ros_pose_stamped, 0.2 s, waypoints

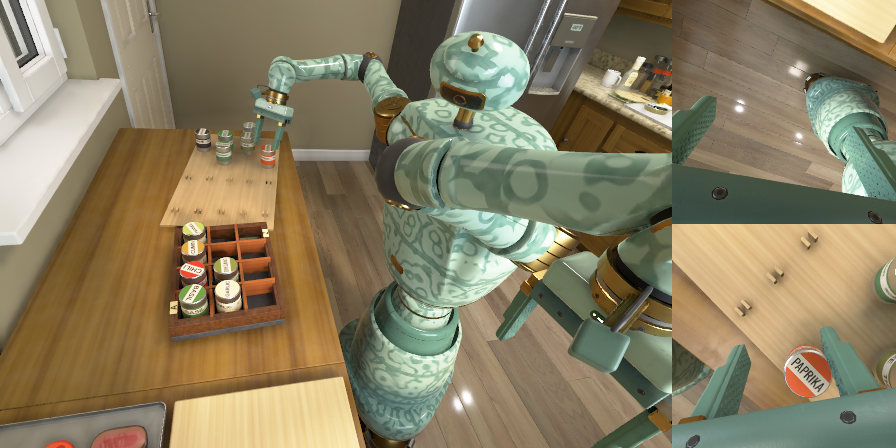R 372 -497 113, 30 23 -92, 62 -78 1, 61. L 349 452 339, 0 0 -100, 0 -100 0, 110. Base. Camera 651 509 649, -39 -68 -63, -91 40 13
right_pose: {position: {x: 0.3723, y: -0.4971, z: 0.1131}, orientation: {x: -0.926, y: -0.323, z: -0.185, w: 0.062}}
right_gripper: {position: 0.0609}
left_pose: {position: {x: 0.3486, y: 0.4516, z: 0.3387}, orientation: {x: -1.000, y: 0.001, z: 0.001, w: 0.001}}
left_gripper: {position: 0.1100}
base: {forward: 0.0000, left: 0.0000, turn_left: 0.000}

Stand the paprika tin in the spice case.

right_pose: {position: {x: 0.3585, y: -0.5250, z: 0.1061}, orientation: {x: -0.927, y: -0.323, z: -0.182, w: 0.060}}
left_pose: {position: {x: 0.3481, y: 0.4515, z: 0.3384}, orientation: {x: -1.000, y: 0.001, z: 0.001, w: 0.001}}
base: {forward: 0.0000, left: 0.0001, turn_left: 0.000}
